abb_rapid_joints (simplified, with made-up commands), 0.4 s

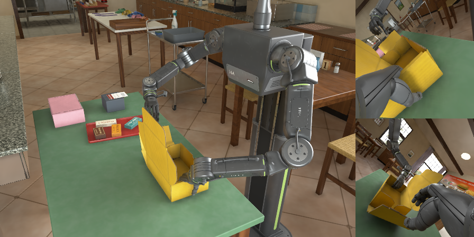R joints -4 63 -19 104 127 -48 -87, 403 -236 152, 16 46 -87, 28 83 49, 37, tips 12 15 105, 18 64 105, 3 65 105, -10 65 102, -23 67 92. L joints 24 35 -48 86 77 -63 -70, 423 121 15, 0 -1 -100, 6 100 -1, 5, tips 14 -31 104, 18 -48 105, 3 -50 104, -10 -49 102, -23 -50 91. Torso joints 813. Base. Camera 902 884 796, -43 -78 -46, -88 48 0
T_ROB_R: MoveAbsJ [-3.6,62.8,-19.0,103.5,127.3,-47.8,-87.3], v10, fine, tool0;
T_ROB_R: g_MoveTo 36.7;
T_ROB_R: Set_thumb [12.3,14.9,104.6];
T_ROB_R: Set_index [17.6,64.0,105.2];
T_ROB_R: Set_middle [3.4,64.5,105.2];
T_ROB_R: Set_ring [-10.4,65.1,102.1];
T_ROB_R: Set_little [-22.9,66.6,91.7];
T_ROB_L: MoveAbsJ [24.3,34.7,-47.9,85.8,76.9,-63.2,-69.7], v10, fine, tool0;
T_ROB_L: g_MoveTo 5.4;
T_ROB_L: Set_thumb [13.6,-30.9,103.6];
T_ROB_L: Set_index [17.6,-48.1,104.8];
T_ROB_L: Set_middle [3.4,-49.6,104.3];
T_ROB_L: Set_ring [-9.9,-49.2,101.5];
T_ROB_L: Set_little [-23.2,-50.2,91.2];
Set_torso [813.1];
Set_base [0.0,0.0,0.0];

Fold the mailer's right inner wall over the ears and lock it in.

T_ROB_R: MoveAbsJ [-4.8,54.0,-16.8,88.5,131.1,-57.3,-100.8], v150, fine, tool0;
T_ROB_R: Set_thumb [12.4,14.6,104.6];
T_ROB_R: Set_index [17.6,64.8,106.0];
T_ROB_R: Set_middle [3.3,64.6,104.9];
T_ROB_R: Set_little [-22.8,66.7,91.7];
T_ROB_L: MoveAbsJ [24.3,34.4,-48.0,85.0,77.2,-63.2,-70.2], v10, fine, tool0;
T_ROB_L: g_MoveTo 0.3;
T_ROB_L: Set_thumb [17.5,-60.2,87.4];
T_ROB_L: Set_index [16.5,-30.5,96.5];
T_ROB_L: Set_middle [3.4,-43.9,101.5];
T_ROB_L: Set_ring [-9.9,-46.7,100.5];
T_ROB_L: Set_little [-23.1,-50.3,91.1];
Set_base [0.0,-0.1,0.0];
